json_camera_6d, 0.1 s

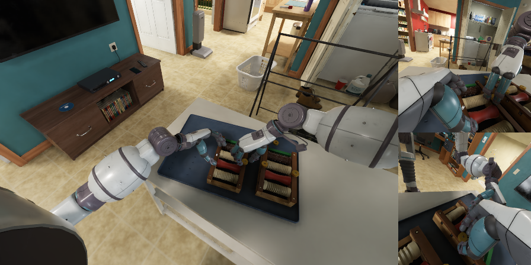R 193 111 710, 0 65 76, -100 2 -2, 27, tips 21 34 154, 34 81 155, 9 82 155. L 75 85 737, 63 65 42, -42 74 -52, 79, tips 26 -10 154, 34 -109 155, 10 -109 154. Camera 1472, 0 -65 -76
{"right": {"position": [0.193, 0.111, 0.710], "rotation": [0.028, 0.757, -0.653, -1.000, 0.018, -0.021], "gripper": 0.027, "thumb": [0.021, 0.034, 0.154], "index": [0.034, 0.081, 0.155], "middle": [0.009, 0.082, 0.155]}, "left": {"position": [0.075, 0.085, 0.737], "rotation": [0.650, -0.148, -0.745, -0.423, 0.744, -0.517], "gripper": 0.079, "thumb": [0.026, -0.010, 0.154], "index": [0.034, -0.109, 0.155], "middle": [0.010, -0.109, 0.154]}}

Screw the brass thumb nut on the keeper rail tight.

{"right": {"position": [0.192, 0.113, 0.714], "rotation": [0.139, 0.749, -0.648, -0.990, 0.103, -0.093], "gripper": 0.026, "thumb": [0.021, 0.035, 0.154], "index": [0.034, 0.082, 0.154], "middle": [0.009, 0.082, 0.154]}, "left": {"position": [0.075, 0.089, 0.740], "rotation": [0.651, -0.145, -0.745, -0.424, 0.745, -0.515], "gripper": 0.082, "thumb": [0.021, -0.007, 0.153], "index": [0.034, -0.109, 0.155], "middle": [0.009, -0.109, 0.154]}}
